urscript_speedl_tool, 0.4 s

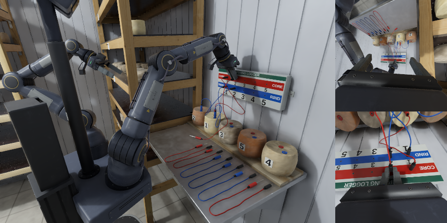R 346 167 909, 54 80 26, -44 0 90, 10. L -267 112 861, 82 58 -5, 6 0 100, 110. Base. Camera 1404, -2 36 93, 100 5 0

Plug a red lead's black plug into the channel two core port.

speedl(in_tool([0.001, 0.000, -0.003, 0.01, 0.02, -0.01]), a=5) # right
rq_move(195) # right
speedl(in_tool([0.001, -0.001, -0.002, 0.00, 0.00, 0.00]), a=5) # left
rq_move(0) # left
set_base([-0.002, 0.001, -0.001])
